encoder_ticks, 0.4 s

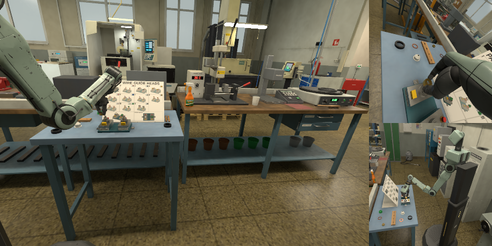R joints -33 17 103 38 -106 -61, 414 366 976, -1 0 -100, -32 95 1, 10, tips 20 36 148, 21 75 150, 8 54 76, -14 52 67. Torso joints 733. Base. Camera 221 -727 1320, 56 74 -37, 81 -58 5
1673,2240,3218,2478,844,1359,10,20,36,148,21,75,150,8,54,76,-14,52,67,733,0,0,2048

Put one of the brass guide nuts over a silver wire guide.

1682,2251,3174,2467,875,1337,0,21,44,146,22,66,147,8,53,77,-14,52,67,733,0,0,2048
